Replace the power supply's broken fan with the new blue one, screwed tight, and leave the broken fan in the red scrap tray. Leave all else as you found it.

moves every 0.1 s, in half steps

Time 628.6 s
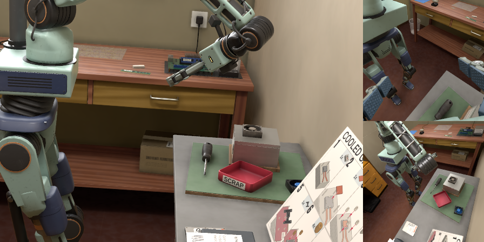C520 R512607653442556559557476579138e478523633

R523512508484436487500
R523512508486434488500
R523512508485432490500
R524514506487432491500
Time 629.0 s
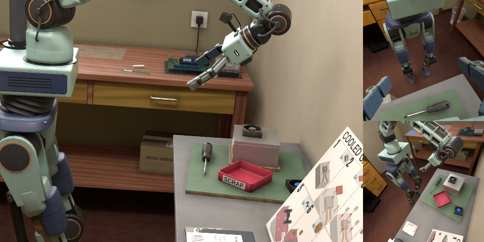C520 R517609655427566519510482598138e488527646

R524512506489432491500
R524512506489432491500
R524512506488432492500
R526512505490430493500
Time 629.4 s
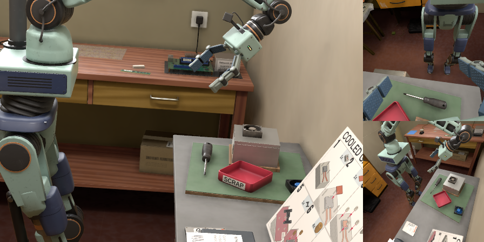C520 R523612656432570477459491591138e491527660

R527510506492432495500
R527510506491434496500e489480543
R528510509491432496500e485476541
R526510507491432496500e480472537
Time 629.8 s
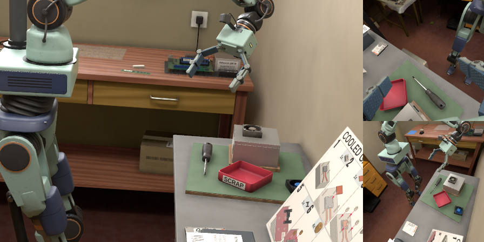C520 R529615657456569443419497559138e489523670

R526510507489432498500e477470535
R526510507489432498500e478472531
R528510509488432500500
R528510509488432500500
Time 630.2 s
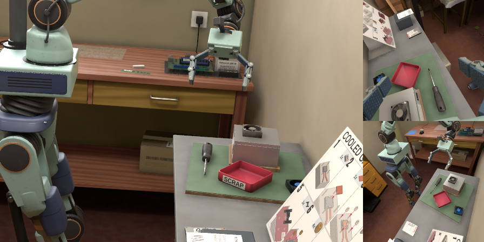C520 R535617659492563423401501511138e484517677

R526508507488440500500
R522508507490448501500
R516506505493464500500
R508504503496478499500
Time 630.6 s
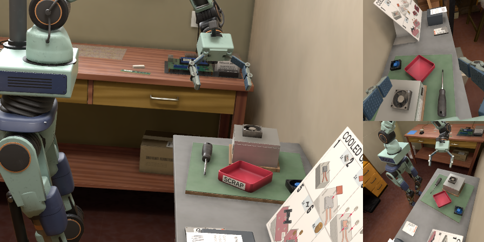C520 R539618660519558421403500477138e480512681

R504502501
R502500501500498500500
hold
hold
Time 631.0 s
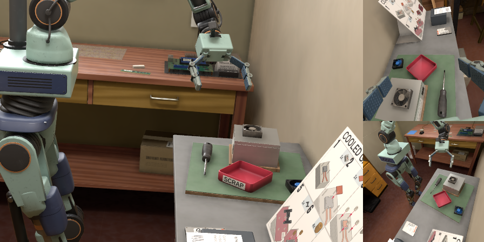C520 R539618661521557421403500475138e479512681

R497510501497504501460
R495522504496506499460
R492542512491510499460
R487562516487516498460
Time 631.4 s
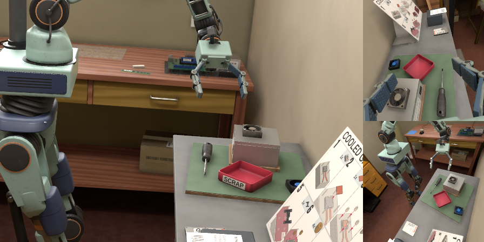C520 R538625662516553417402499481112e483517684

R486580522481520500460e559596545
R485588523479522499460e558614550
R484594521479522499469e550624552
R486590517482520498500e537624546
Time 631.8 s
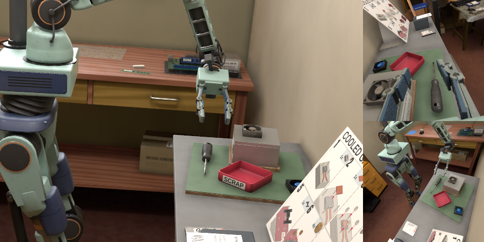C520 R535644667502540408400498497059e496541695

R488586514484518499500
R492578509487516498500
R494564506489510498500
R498542503494504498500
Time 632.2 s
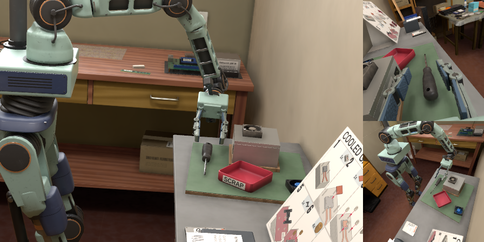C520 R533659669492531405400500508059e499565702

R499526502498502499500
R500514500
hold
hold
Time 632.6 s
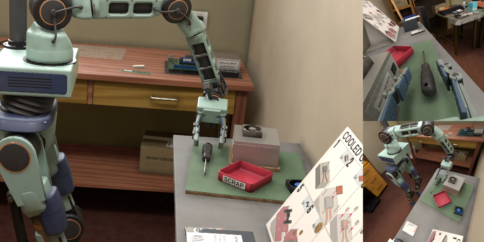C520 R533662669492531405400500509059e499569703

hold
R499504502
R499510502
R499518502
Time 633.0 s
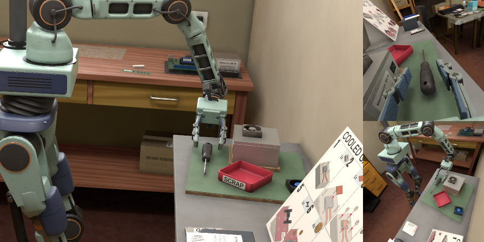C520 R533663669492531405400500509059e499570703

R499522502
R499522502
R499518502
R500512500
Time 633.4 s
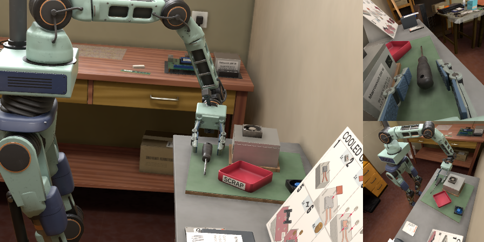C520 R533668669492531405400500509059e499574704

R500508500
hold
hold
R500500500500500500460
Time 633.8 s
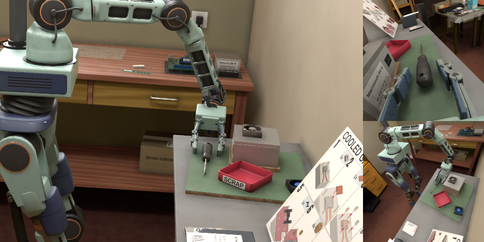C520 R533668669492531405400500509059e499575704

R500500500500500500460
R500500500500500500460
R500500500500500500460
R500500500500500500462
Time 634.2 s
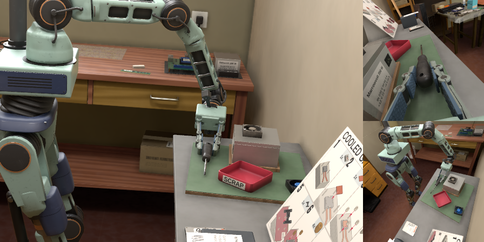C520 R533668669492531405400500509030e499575704

hold
hold
hold
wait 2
R500492500
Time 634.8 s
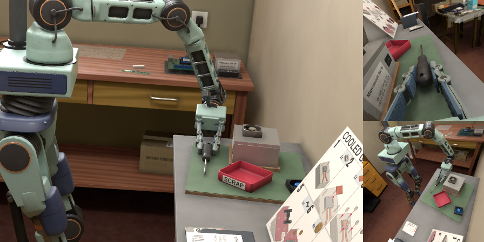C520 R533668669492531405400500509030e499575704

R500480500
R506458502506504499500
R513434502511508498500e504428472
R523410501522512495500e505400453
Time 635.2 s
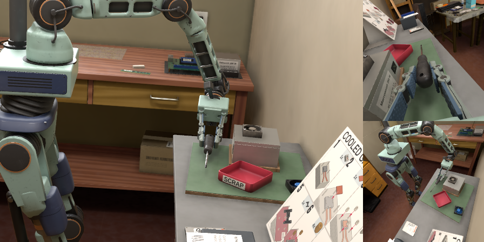C520 R534660670490535407401501511030e500566701

R532396499532516492500e497382438
R538388496541522488500e487376425
R540384490544524488500e476384415
R540386483545524486500
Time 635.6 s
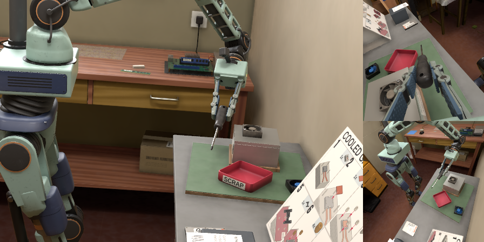C520 R542636669481561423403503526030e497540685

R540388476545526486500
R540404476543532482500
R540420479537538476500
R544436481530546469500
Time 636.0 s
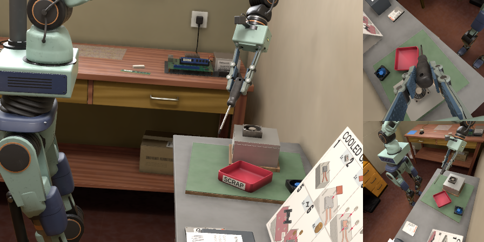C520 R550615664477585452413504549030e490524669

R541450484525554466500
R536462488521560464500
R531466489520564463500
R519470489520562463500
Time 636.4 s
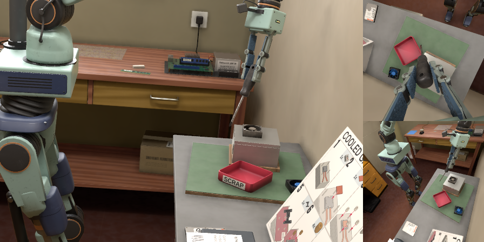C520 R558606661486596476445512583030e485518660

R513474492521562461500e447446461
R504478493520562463500
R499482497520562463500
R493492503517556466500
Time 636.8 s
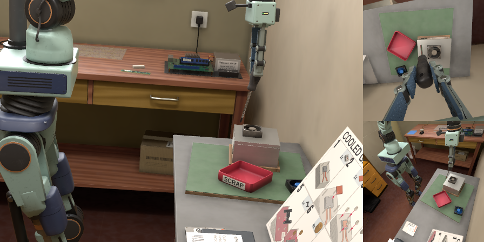C520 R560601660507599493493508599030e471506654

R487500506511548472500
R485510505507538478500
R488514504503528485500
R492512502500516493500
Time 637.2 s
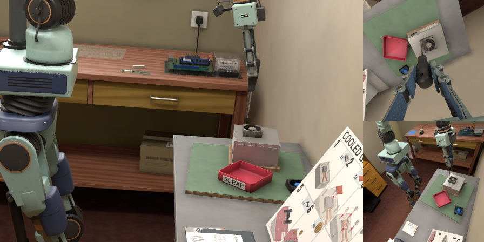C520 R557602661522597495521500598030e462498657

R496508502499510497500
hold
hold
hold
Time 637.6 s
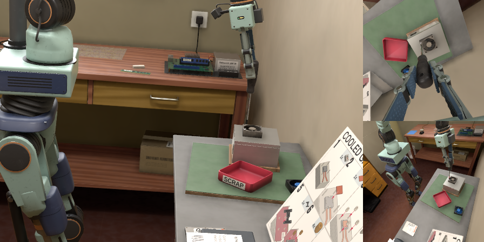C520 R557604661524597493527500596030e461498658

R499502502
R499504502
R499506502
R500508500
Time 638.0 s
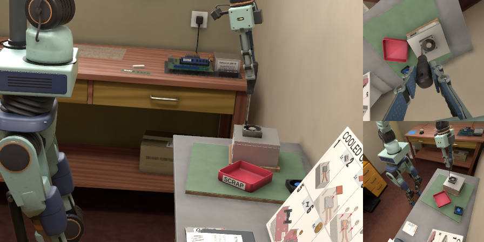C520 R556605661524597493527500596030e461498658

R499510502
R499512502
R499512502
R499510502
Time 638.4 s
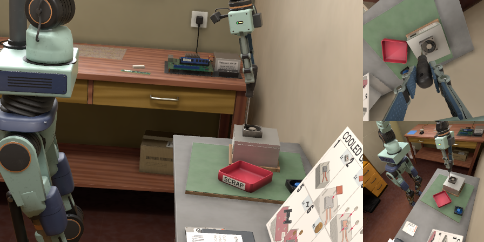C520 R556607661524597493527500596030e462499658

R500508500
R498508499
hold
R500504500
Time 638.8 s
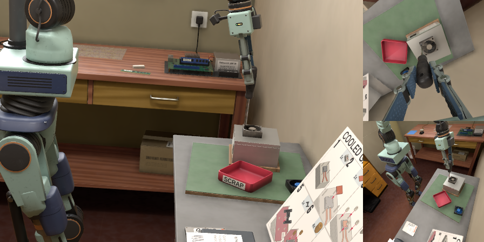C520 R556608661524597493527500596030e463499658

hold
hold
hold
R500504500500490500500
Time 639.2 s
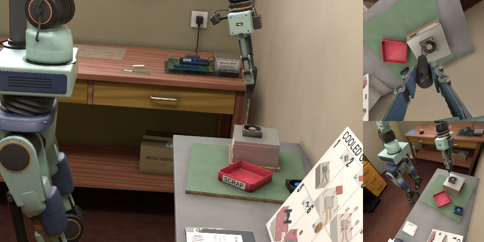C520 R556608661524597493527500596030e463499658

R498504499500476500500
R499504497500452500500
R501504496500430500500
R502504494500412500500e498520427
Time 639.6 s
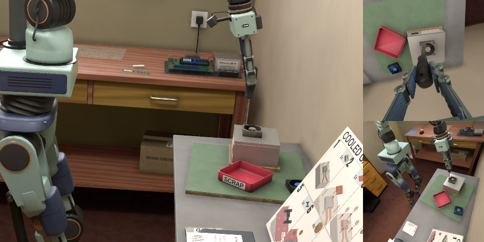C520 R556608661525597503486500599030e462500652

R502504494500402500500
R503504495500396500500
R503504495501394498500
R505504496501396498500
